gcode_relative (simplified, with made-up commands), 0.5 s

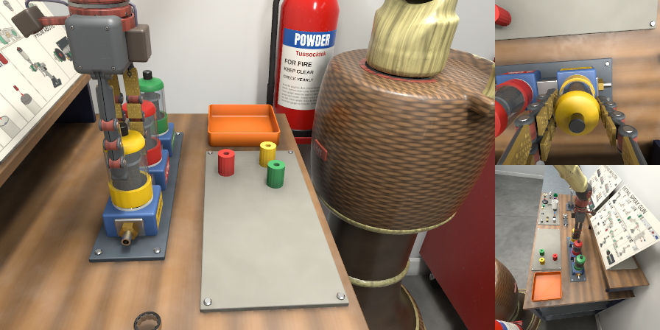R 614 216 987, 0 0 -100, 22 98 0, 52. Camera 580 672 1242, -25 -81 -53, -96 27 3

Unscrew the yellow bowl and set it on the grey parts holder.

G91 G1 X0.0 Y0.8 Z-0.9 A0.0 B-0.1 C2.7 S67.0
